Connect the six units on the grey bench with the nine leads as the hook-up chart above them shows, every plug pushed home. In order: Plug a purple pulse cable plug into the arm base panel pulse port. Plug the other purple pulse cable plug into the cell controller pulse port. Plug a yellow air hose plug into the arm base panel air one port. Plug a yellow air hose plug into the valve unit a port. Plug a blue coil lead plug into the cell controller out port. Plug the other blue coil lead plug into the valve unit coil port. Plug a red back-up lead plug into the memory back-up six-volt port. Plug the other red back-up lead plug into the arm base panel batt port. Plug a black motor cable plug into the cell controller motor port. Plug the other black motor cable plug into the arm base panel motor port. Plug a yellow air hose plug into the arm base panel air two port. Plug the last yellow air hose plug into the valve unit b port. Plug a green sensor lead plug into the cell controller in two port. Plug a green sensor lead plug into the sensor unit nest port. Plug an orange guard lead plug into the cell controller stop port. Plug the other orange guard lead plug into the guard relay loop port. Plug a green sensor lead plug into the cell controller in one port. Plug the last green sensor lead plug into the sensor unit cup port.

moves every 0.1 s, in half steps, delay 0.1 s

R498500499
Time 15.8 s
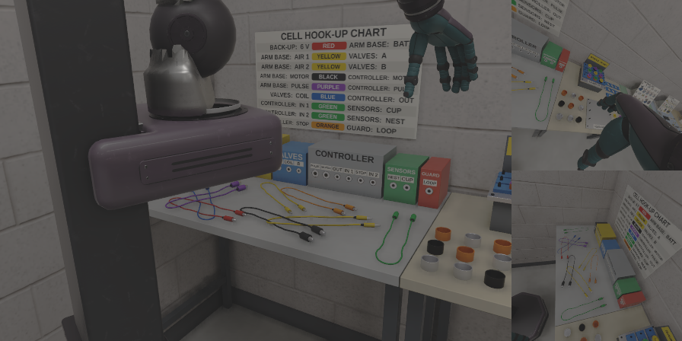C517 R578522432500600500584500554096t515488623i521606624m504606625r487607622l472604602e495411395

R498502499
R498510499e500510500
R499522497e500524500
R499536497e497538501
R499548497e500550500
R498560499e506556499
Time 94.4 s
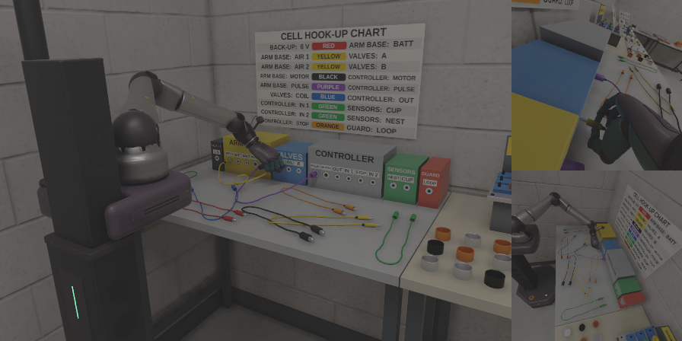C517 R517616615521595524576499435001t518534606i519556608m507545563r490543556l478542551e416531575

Rt503515492i503485490
Rt503517491i503483488
Rt503518490i503482487
hold
Rt504518490
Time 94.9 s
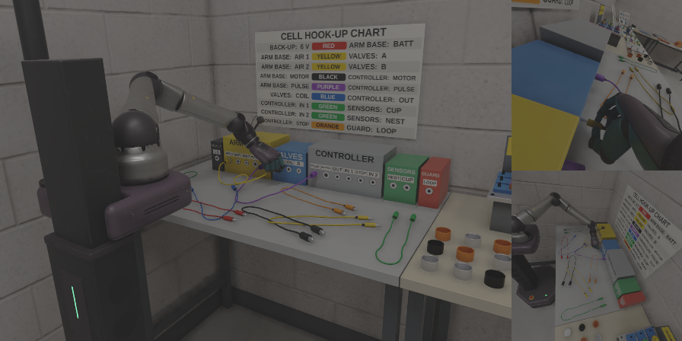C517 R517616615521595524576499435001t517535606i519556608m507545563r490543556l478542551e416531575

R495498494
R487498481
R477498467
R470498455t502515492i503485490
R470498455t502511495i502489493m500500499r499501499l500501499
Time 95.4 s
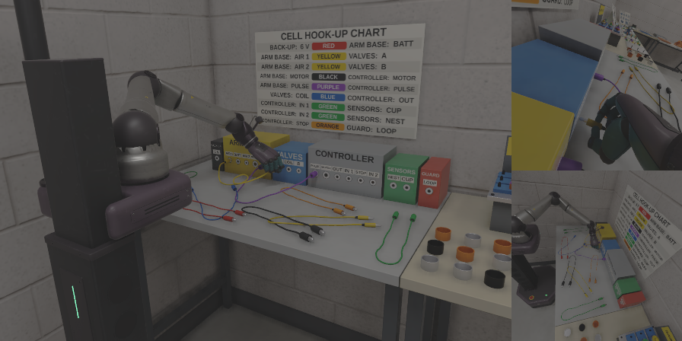C517 R515616612521595524577499436001t519535606i519555608m507545563r490543556l478542551e412529574

R472498456t502508497i502491495
R481498467i501491494
R488498479t502508496
hold
hold
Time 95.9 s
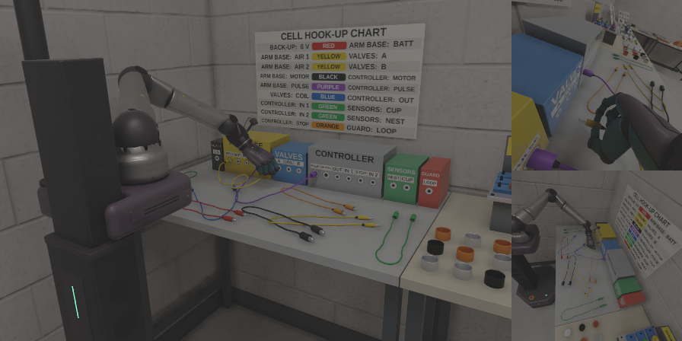C517 R510616606521595524577500436001t519534607i521555608m507545562r490544555l478543550e408526572

hold
hold
hold
R512498514497500501500
R521498529495498504500
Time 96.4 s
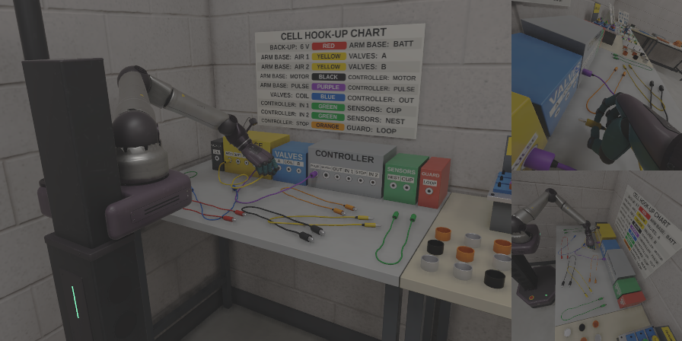C517 R510616606521595524576499436001t519534606i521555608m507545562r490544555l478543550e408526572

R530498541492498504500
R530498541493498507500
R523498530
R515498520
R509498511500500500500
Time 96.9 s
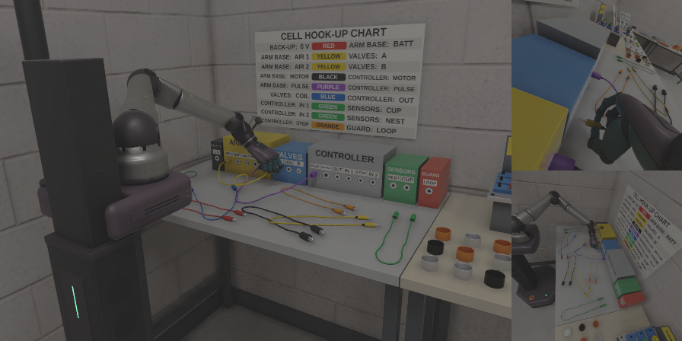C517 R515616613518596520577499436001t519534606i521555608m507545562r490544555l478543550e416529575

R507498507
R508498506
R507498505
R507498505
R504498505
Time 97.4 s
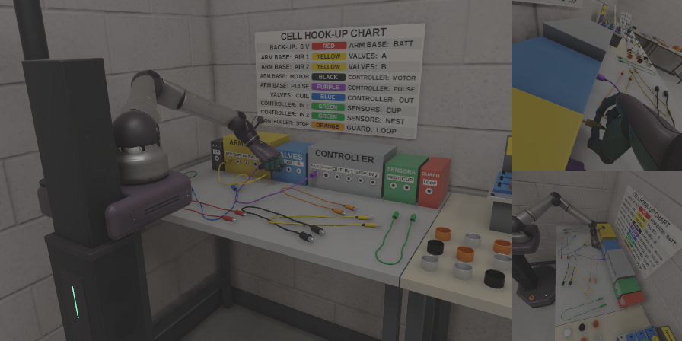C517 R517616615518596520577499436001t519534606i521555608m507545562r490544555l478543550e418530575

hold
Rt502510496i500490494m500500501r500500501l500499501
Rt502512494i500488492
Rt503514493i501487491
Rt503515491i502485490l501500500
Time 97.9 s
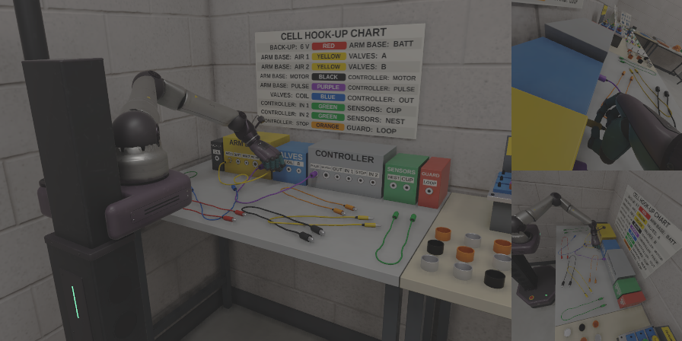C517 R517616615518596520577499436001t518534606i520555608m507545562r490544556l477542551e418530575

Rt503517490i501483488
Rt504520488i503481486
R502498501t504522487i504480485
R505498503500502500500t504523486i504479484
R505498506
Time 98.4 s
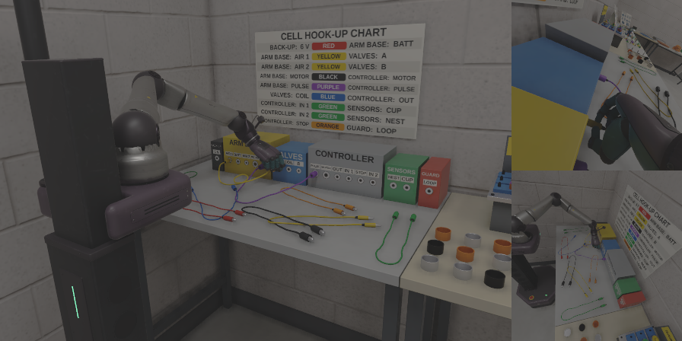C517 R517616616518596520577499436001t518535606i519555608m507545563r490544556l478542551e418530575

R509498508500504500500
R509498511500504500500
R511498512500504500500
R511498512500504500500
R510496514
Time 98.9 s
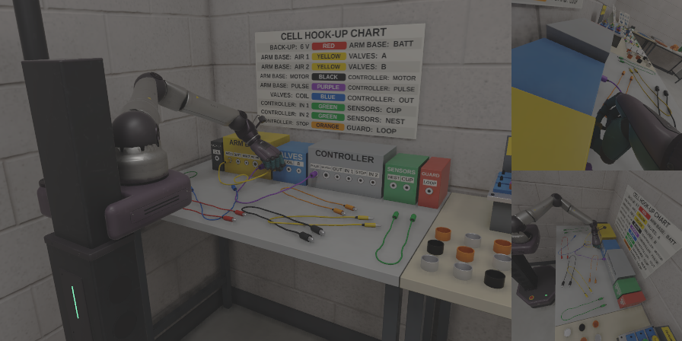C517 R517616617518596519576498434000t517535606i519555608m507545563r490544556l478542551e420532576

R510496517
R509496518502502501500
R509498518t505522486
R509500518
R510502514
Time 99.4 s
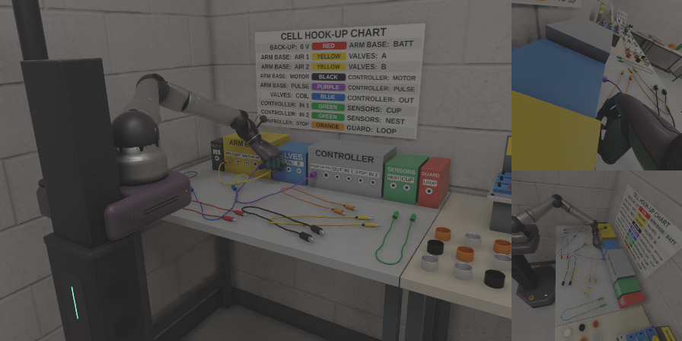C517 R518616618519596519574499433000t514536605i519556609m507545563r490544556l478542551e421533576

R511500512
R510496510
R509494508502498497500
R502498497512494489500
R497500491521490480500
